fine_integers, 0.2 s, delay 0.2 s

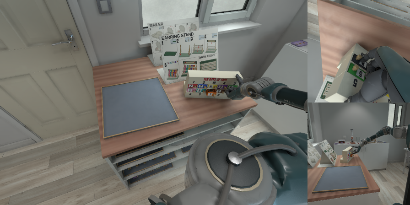R 130 -781 932, 59 -79 -16, -10 13 -99, 64, tips 15 -7 124, 15 100 125, 7 43 74, -10 40 66, -21 39 59. Base. Head -50 48. Camera 98 -62 1421, 43 -51 -74, -77 -64 0
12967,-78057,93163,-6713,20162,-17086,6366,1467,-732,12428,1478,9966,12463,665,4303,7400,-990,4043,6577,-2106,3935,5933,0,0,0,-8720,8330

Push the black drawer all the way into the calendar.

12851,-78064,93491,-6984,20747,-16586,4722,1363,1163,12726,1578,10475,12361,661,4310,7377,-998,4083,6511,-2079,3932,5936,9,-9,3,-8715,8331
